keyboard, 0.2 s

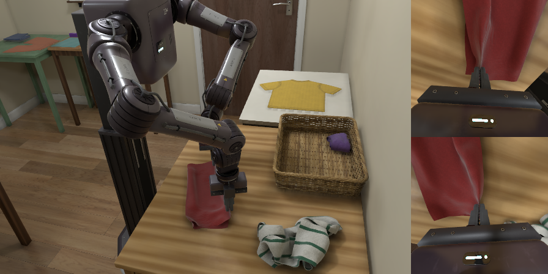R 17 772 773, 0 100 0, 100 0 7, 2. L -21 780 1021, 0 100 0, -100 0 -3, 2. Base. Camera 820, -4 54 84, 100 8 0

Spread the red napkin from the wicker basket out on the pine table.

R> x2 L> r9 x1
